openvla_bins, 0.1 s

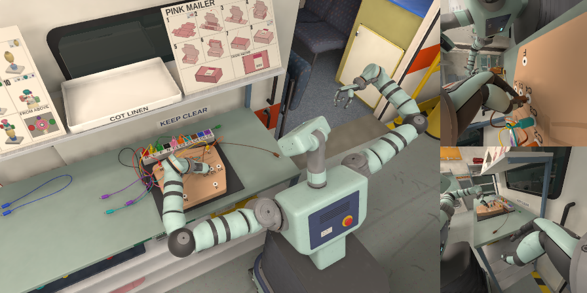R 554 -189 1323, -27 96 3, -93 -27 25, 16, tips 13 19 104, 13 59 105, 5 37 62. L -72 97 1252, 4 7 100, -100 1 4, 0, tips 13 -32 104, 13 -50 105, 6 -38 52. Base. Camera 1096, -2 -65 -76

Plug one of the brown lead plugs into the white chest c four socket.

128 128 128 128 128 128 52 128 128 128 128 128 128 128 128 128 128 128 128 128 128 128 0 128 128 128 128 128 128 128 128 128 128 128 128
